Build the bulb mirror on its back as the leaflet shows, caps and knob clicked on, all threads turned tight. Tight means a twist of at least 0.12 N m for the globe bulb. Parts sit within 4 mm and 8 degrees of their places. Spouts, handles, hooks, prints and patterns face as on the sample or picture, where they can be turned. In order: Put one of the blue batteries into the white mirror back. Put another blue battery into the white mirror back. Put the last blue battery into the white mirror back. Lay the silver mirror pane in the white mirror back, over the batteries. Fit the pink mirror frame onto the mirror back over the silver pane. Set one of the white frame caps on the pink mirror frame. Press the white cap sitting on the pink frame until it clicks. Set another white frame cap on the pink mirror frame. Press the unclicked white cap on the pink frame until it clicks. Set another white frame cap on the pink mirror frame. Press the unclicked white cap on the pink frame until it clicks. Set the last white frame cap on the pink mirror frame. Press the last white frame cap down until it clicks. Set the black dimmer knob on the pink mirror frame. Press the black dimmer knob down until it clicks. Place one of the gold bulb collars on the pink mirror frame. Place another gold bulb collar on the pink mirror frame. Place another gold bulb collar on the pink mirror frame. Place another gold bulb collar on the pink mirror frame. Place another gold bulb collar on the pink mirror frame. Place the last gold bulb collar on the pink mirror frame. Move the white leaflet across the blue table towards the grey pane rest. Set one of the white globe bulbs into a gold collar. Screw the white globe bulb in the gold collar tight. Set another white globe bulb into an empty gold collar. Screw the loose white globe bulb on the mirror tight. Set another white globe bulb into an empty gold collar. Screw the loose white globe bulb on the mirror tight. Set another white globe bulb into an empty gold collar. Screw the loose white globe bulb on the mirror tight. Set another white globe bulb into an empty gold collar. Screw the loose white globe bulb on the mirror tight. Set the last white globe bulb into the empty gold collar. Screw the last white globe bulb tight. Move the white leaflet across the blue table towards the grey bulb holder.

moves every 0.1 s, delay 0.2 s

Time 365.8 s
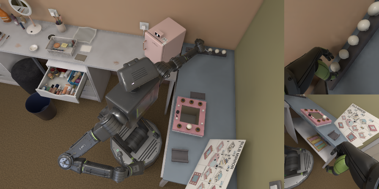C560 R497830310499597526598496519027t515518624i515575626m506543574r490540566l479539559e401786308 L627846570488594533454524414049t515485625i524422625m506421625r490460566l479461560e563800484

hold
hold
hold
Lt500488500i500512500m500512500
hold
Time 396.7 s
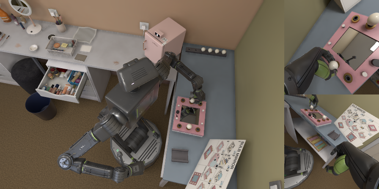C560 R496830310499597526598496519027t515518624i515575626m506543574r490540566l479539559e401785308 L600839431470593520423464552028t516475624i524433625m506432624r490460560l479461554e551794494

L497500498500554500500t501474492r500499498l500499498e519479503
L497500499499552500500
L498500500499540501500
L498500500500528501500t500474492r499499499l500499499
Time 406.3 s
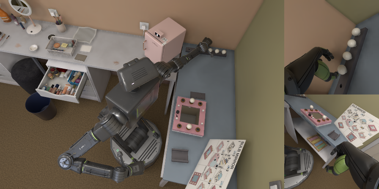C560 R497830310499597526598496519027t515518624i515575626m506543574r490540566l479539559e401785308 L642837567499588548430534437049t515486624i524422625m506421625r490460566l479461560e565800483

L500514499
L500513499
L500511499
L500509499
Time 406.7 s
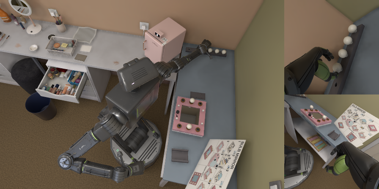C560 R497830310499597526598496519027t515518624i515575626m506543574r490540566l479539559e401785308 L642844568499588548430534437049t515486624i524422625m506421625r490460566l479461560e566799482

L500504498
L500500498
hold
hold
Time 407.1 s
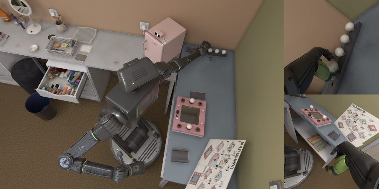C560 R497830310499597526598496519027t515518624i515575626m506543574r490540566l479539559e401785308 L642848568499588548430534437049t515486624i524422625m506421625r490460566l479461560e568799482

Lt500488500i500511500m500511500
Lm500512500
Lt500489500i500510500m500511500
Lt500497499i499500500m500500499r500500499l500500499
Lt500494498i499500499m500502498r500500497l500500498
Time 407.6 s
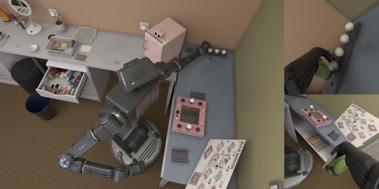C560 R497830310499597526598496519027t515518624i515575626m506543574r490540566l479539559e401785308 L642848568499588548430534437031t515477625i524432625m506430625r490460566l479461560e568799482

Lt500490497i499501499m500504498l501500497
L500498499t500492498r500500497l501499497
L500496499t500492499i500504500m500507499r500500497
L500493499m500507498r500500497l501499498
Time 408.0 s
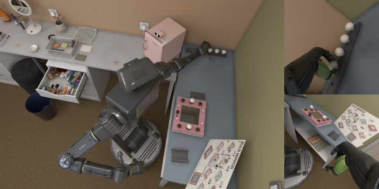C560 R497830310499597526598496519027t515518624i515575626m506543574r490540566l479539559e401785308 L642848568499588548430534437029t516475624i523432624m506429625r490460563l479461557e568799482

L499489499t500491499m499508498r500500497l500500498
L499484499t500490498i500504499r500500497l500500498
L499479498500501500500
L498476490499503500500t500489497r500499498l500499498
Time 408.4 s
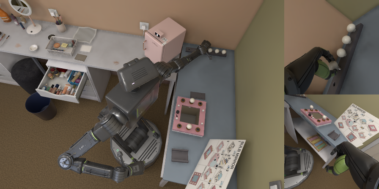C560 R497830310499597526598496519027t515518624i515575626m506543574r490540566l479539559e401785308 L642845568499588548430534437029t515475624i523433625m506430625r490460560l479460555e567799482

L494476477498506501500
L490479463498510502500
L487481454498514502500t500490498r499499499l500499498
L487485449499517502500
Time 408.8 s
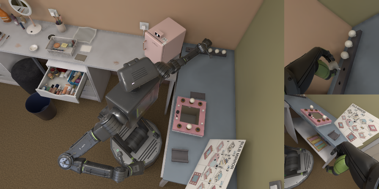C560 R497830310498597526598496519027t515518624i515575626m506543574r490540566l479539559e401785308 L641835561502589546425532442028t515475624i524433625m506430625r490459558l479459552e561804482

L487489448500519502500
L487492447500520502500r500499499e460509501
L488494446500521502500
L488496445500523501500
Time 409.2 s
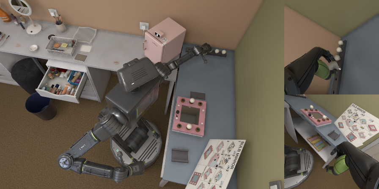C560 R496830310499597526598496519027t515518624i515575626m506543574r490540566l479539559e401785308 L636829539511589544412530463028t515475624i524434625m506430625r490458557l478458551e545812479

L488497446499524500500
L488498447499525500500
L488499447499525501500
L488501448498525501500
